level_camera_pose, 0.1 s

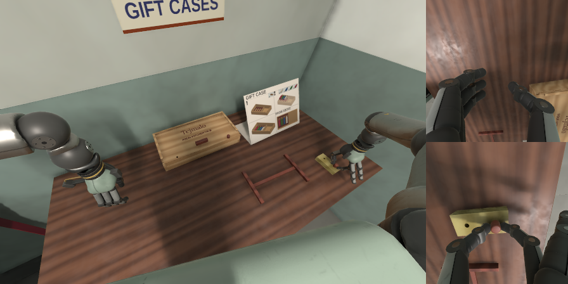R 648 692 421, -1 100 0, 45 1 -89, 15, tips 0 -20 145, 23 103 129, 0 13 147, -23 100 132. L -332 530 214, 1 100 0, -21 0 98, 39, tips 0 30 145, 23 -28 147, 0 -27 147, -23 -28 146. Base. Head -12 50. Camera 1541, 0 77 64, 100 0 0
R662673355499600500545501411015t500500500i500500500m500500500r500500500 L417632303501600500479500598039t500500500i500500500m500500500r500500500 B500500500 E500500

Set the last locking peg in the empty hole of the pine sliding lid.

R662673355499600500545501411000t500515494i500494505m500482491r500495503 L417632303501600500479500598040m500499500
